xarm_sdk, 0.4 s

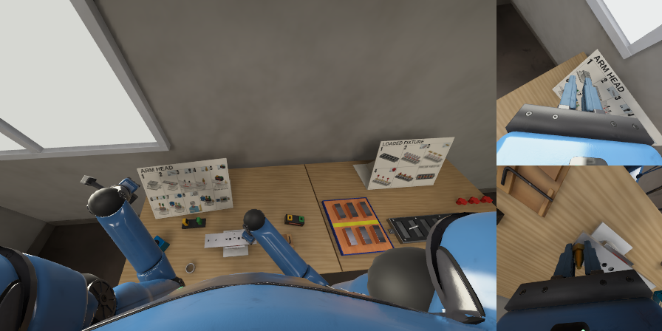R 298 -41 97, 0 -1 -100, -74 67 -1, 21. L 453 433 327, 61 36 -71, 68 -69 24, 15. Base. Camera 105 -5 893, 60 -4 -80, -7 -100 0
right.set_servo_cartesian([298.1, -41.1, 96.7, -179.6, -0.3, -132.1])
right.set_gripper_position(189)
left.set_servo_cartesian([452.6, 433.2, 327.0, 161.6, -41.7, 57.0])
left.set_gripper_position(140)
base.move(0.0, 0.0, 0.0)

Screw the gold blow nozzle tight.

right.set_servo_cartesian([297.2, -40.4, 97.3, -179.4, 0.2, -183.8])
right.set_gripper_position(81)
left.set_servo_cartesian([452.0, 433.3, 327.1, 161.6, -41.7, 57.0])
